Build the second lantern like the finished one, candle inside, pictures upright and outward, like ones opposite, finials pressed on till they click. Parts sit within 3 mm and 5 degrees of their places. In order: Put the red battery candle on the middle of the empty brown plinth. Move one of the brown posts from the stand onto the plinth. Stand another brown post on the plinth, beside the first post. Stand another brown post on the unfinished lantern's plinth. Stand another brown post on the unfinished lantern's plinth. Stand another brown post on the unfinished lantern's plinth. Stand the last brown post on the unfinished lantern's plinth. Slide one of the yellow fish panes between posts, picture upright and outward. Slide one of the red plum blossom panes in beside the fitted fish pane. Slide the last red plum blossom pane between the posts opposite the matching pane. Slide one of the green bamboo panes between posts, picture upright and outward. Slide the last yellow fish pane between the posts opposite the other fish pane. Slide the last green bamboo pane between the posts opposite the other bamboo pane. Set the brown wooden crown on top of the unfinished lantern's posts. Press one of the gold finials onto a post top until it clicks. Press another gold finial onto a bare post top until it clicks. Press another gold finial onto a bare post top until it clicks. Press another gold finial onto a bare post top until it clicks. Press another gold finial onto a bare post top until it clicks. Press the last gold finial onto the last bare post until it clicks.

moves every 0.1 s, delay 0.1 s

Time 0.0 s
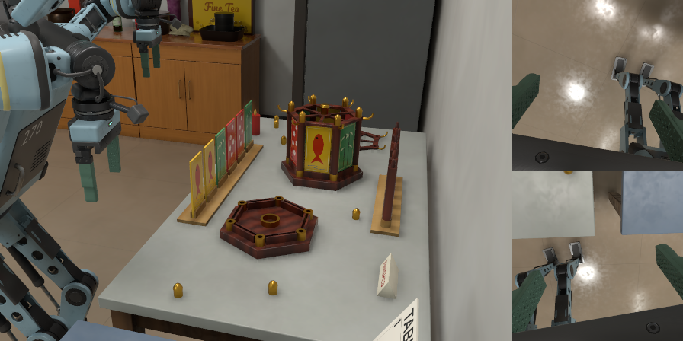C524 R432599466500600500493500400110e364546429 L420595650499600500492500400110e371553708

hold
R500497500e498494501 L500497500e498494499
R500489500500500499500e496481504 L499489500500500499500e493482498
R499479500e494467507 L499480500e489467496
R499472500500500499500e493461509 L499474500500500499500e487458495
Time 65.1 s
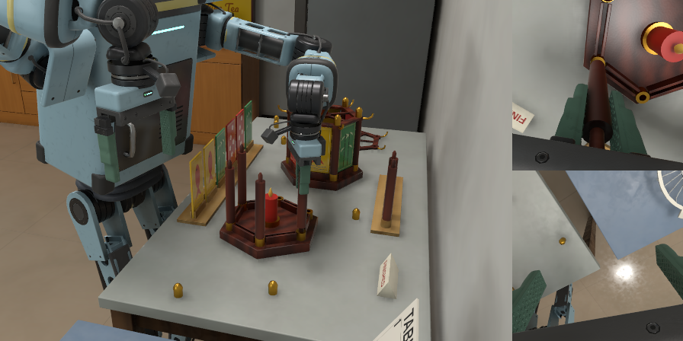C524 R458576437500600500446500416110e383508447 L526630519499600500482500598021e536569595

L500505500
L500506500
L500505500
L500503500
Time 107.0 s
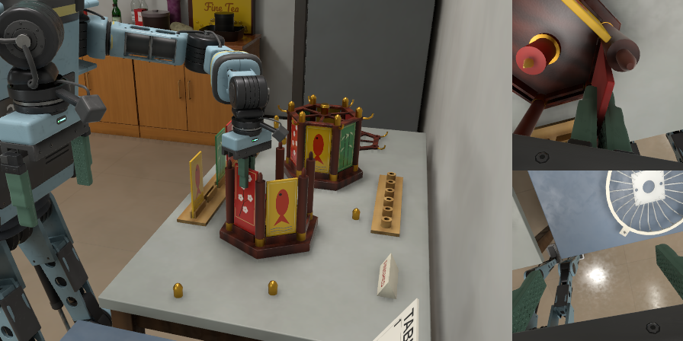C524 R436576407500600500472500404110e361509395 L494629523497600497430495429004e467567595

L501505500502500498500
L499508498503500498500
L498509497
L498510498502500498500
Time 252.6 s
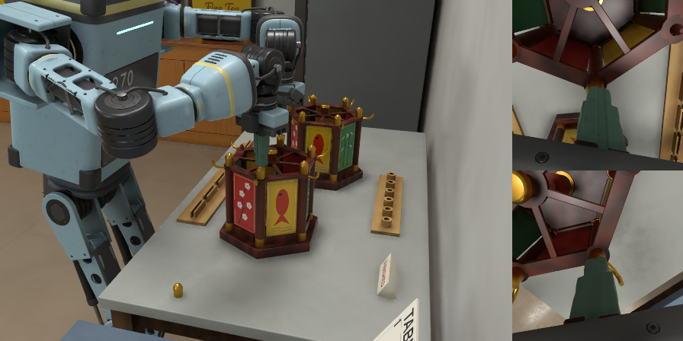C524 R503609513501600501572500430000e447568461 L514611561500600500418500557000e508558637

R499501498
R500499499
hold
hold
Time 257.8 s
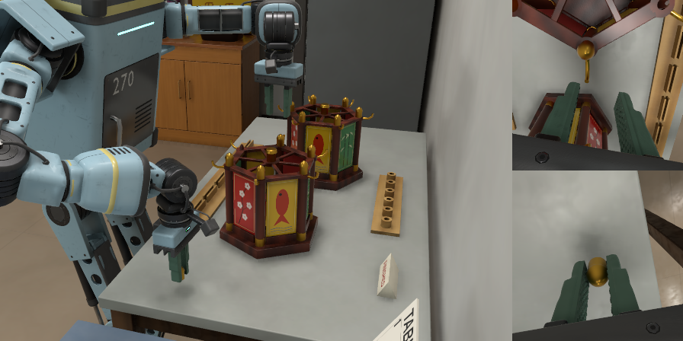C524 R463653477501600500467500406019e399578439 L514602573500600500410500544036e508553649

R516455538e533495506 L494498565500482500500e480500563
R515456538 L494499566500482501500e474501563
R515454538 L494498566500482500500e468499562
R514457539 L493500566500482501500e463500558
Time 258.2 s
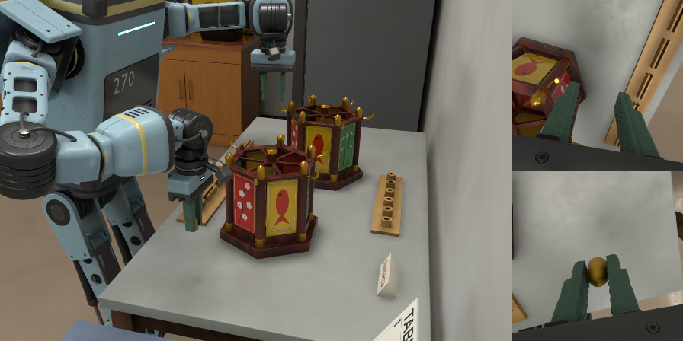C524 R469633493500600500466500406019e412576441 L511600601501600499402501518036e499553677

R515455538 L494498566500482501500e457500554
R516455538501500500500 L494498566501481500500e451499551
R516457540e543476521 L494499565501482500500
R516461542e544465524 L494499563500483500500
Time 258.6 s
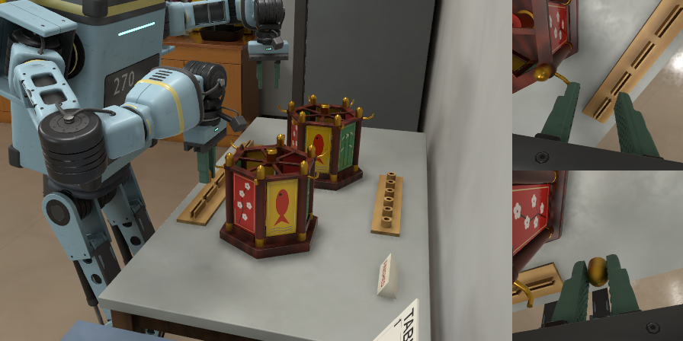C524 R475613510500600500466500406019e431572448 L508600629500600500401500490036e480553701

R518473547e544468530 L495499553500486501500
R520484553e543481538 L496499540500489500500
R522495555 L498500522
R522500555
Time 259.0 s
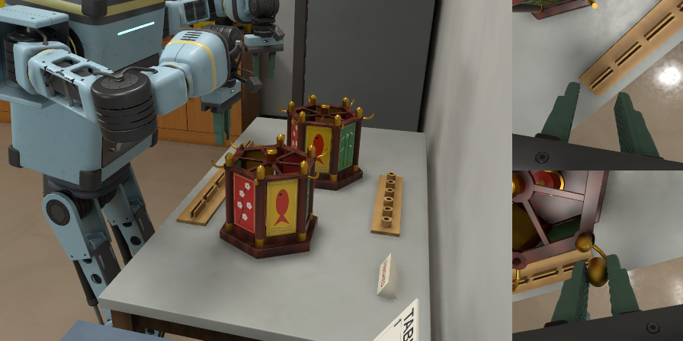C524 R482601530500600499466499406019e450560462 L505599652500600499405500469036e460553714

R519506549
R515512540
R509520525
R505524511
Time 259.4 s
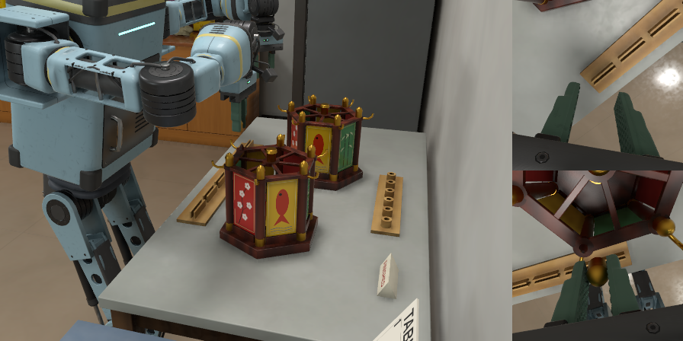C524 R490603552499600499466499406019e462561481 L505599654500600500405500468036e458553715

R502517503
R500506500500500499500
hold
hold
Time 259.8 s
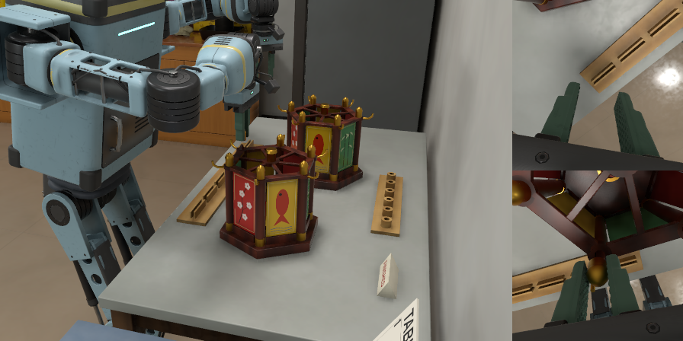C524 R491610555500600500466500406019e463565484 L505599654500600500405500468036e458553715

R500503499
R499506498
R499509498
R500510499
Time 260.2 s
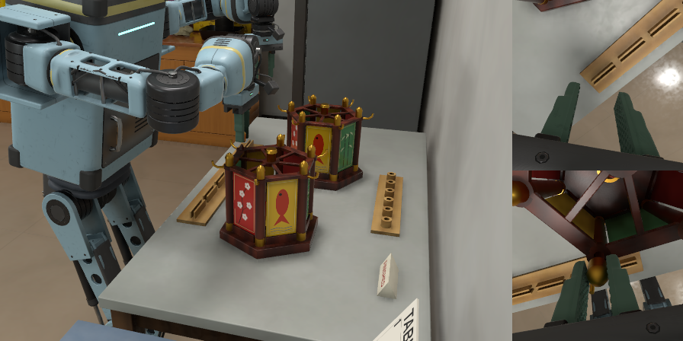C524 R491611554501600500466500406019e463566483 L505599654500600500405500468036e458553715

R500508500
hold
hold
hold
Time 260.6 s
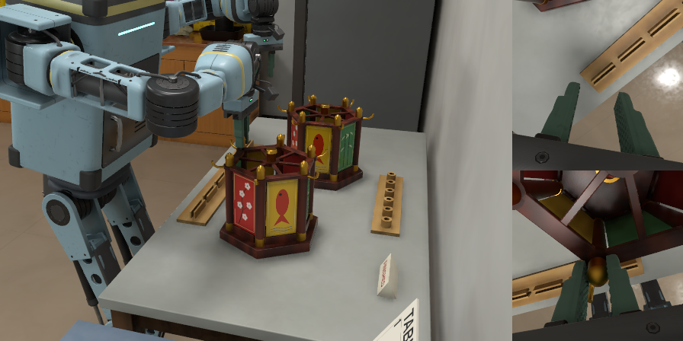C524 R491614554501600500466500406019e463567483 L505599654500600500405500468036e458553715

R500500500500500500510
R500500500500500500509
hold
hold
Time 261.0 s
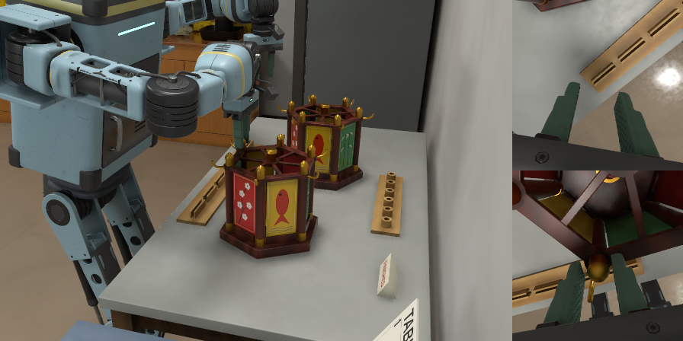C524 R491614554501600500466500406028e462567483 L505599654500600500405500468036e458553715

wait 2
R500487500
R500476500e502485499
R500482500e501487500
R500494500
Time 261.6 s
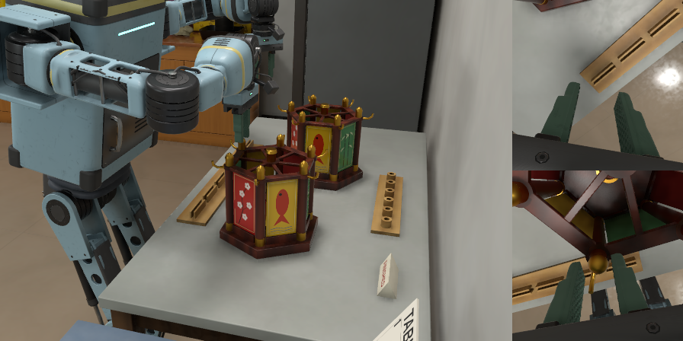C524 R491608554501600500466500406028e463563483 L505599654500600500405500468036e458553715

hold
hold
R500500500500500501472
R500500500
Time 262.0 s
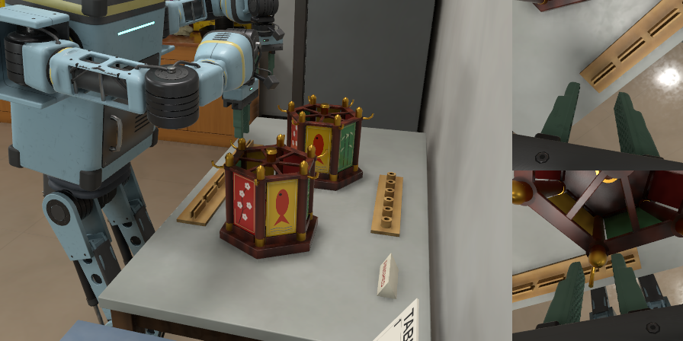C524 R491607554500600500466500406027e463563483 L505600654500600500405500468036e458552715

hold
hold
hold
hold
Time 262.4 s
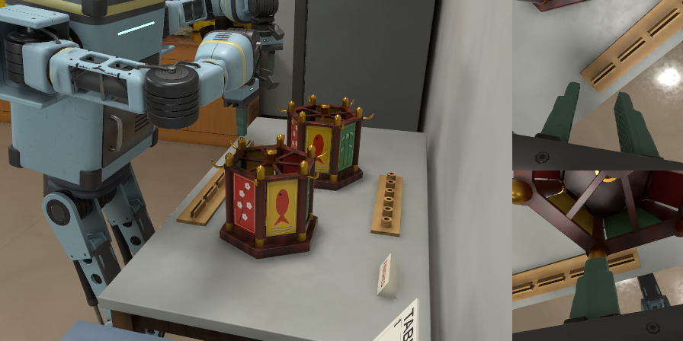C524 R491607554500600500466499406000e463563483 L505599654500600500405500468036e458552715

R500504500
R500508500
R500511500
R500511500
R500514499500500500500
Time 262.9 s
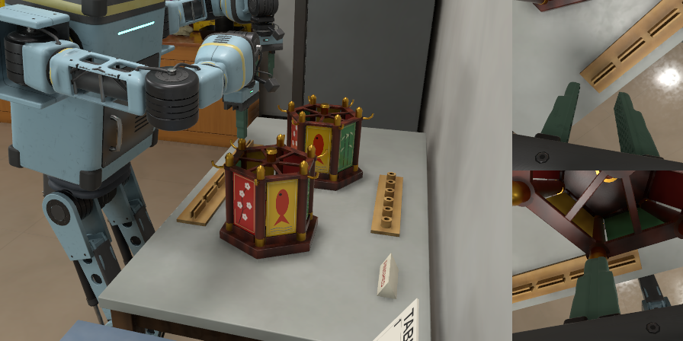C524 R491609554500600500466500406000e463564483 L505599654501600500405500468036e458552715

R500516499
hold
R499514499
R499506499
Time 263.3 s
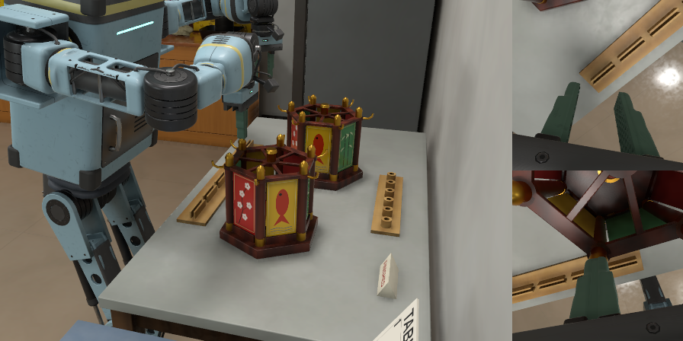C524 R491609554501600500466501406000e463564483 L504600654500600500405500468036e458552715

R500499499
R501497499
R500497500
R499498500
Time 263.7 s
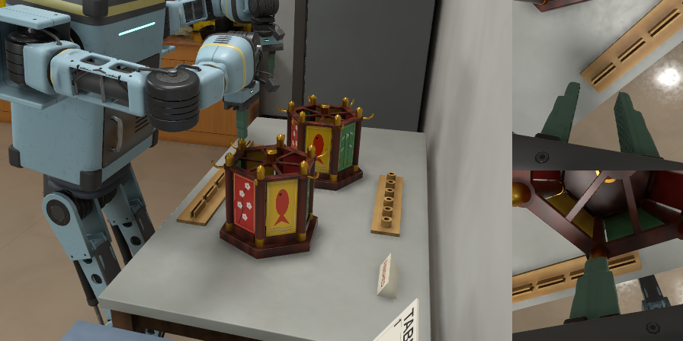C524 R492609554500600500466500406000e463564483 L505599654500600500405500468036e458553715

hold
R500498499500500500540
R500487496500500500540
R498475490500500500540
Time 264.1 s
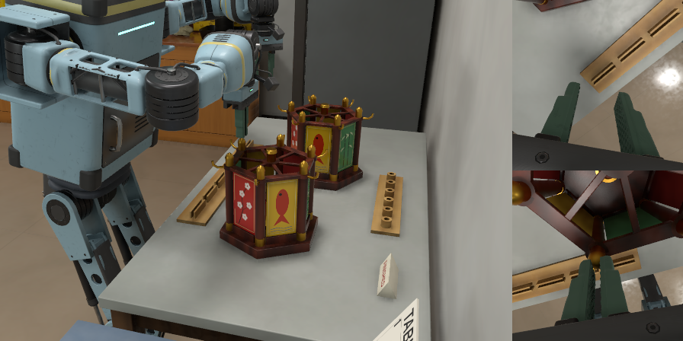C524 R491606553500600500466500406022e463563482 L505599654500600500405500468036e458553715

R493478477500500500540 L500500500
R490488463500500500534
R487496451500500501500
R485499444e467498454
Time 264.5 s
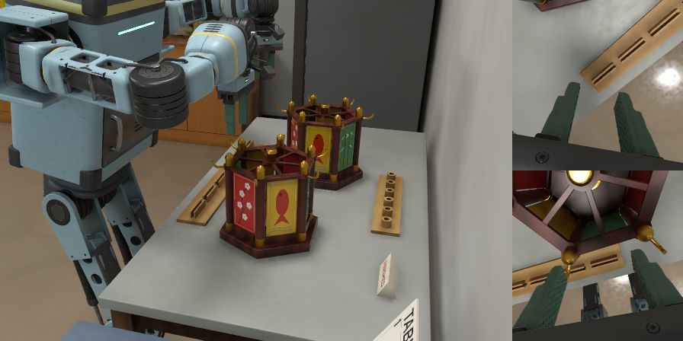C524 R487599539500600500466500406070e456560470 L505599654500600500405500468036e458552715

R484500442
R484500442
R484500442
R484500442
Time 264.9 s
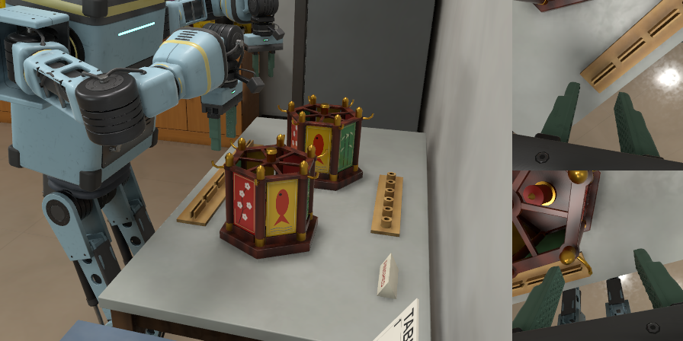C524 R481599513500600500466500406070e438560451 L505599654501600500405500468036e458553715

R484500442
R485500445
R487501454
R491500466
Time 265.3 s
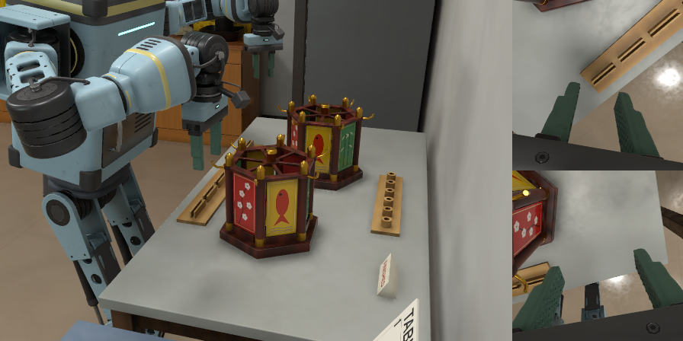C524 R475599492500600500466500406070e422560442 L505599654501600500405500468036e458553715

R496500482
hold
hold
hold
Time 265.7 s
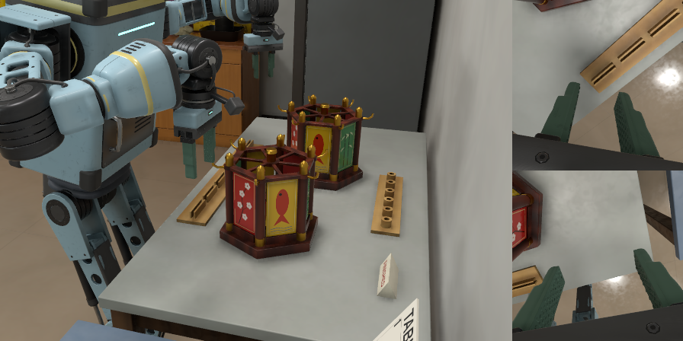C524 R474599486500600500466500406070e414559439 L505599654500600500405500468036e458553715

hold
hold
hold
R500500500
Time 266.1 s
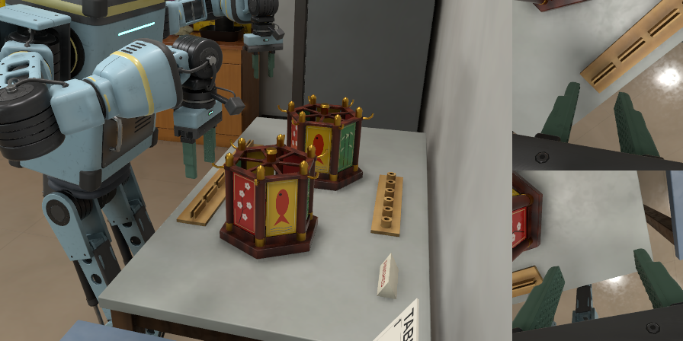C524 R474599486500600500466500406070e414559439 L505599654500600500405500468036e458553715

hold
hold
hold
hold
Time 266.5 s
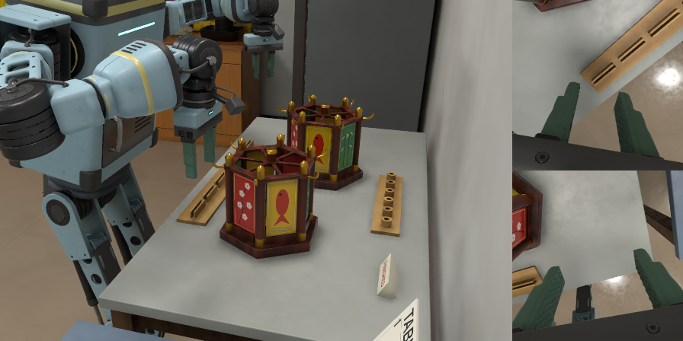C524 R474599486500600500466500406070e414559439 L505599654500600500405500468036e458553715

done
